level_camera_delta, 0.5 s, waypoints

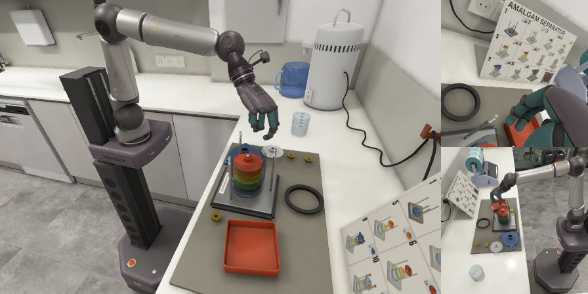R 101 321 529, 1 100 -2, 58 -2 -81, 31, tips 15 24 124, 24 70 126, 6 70 126, -10 40 66, -21 39 59. Base. Camera 567, -3 57 82, 100 5 0

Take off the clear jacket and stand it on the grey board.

R464558501501485501499t500500500m500500500r500500500l500500500 B500500500
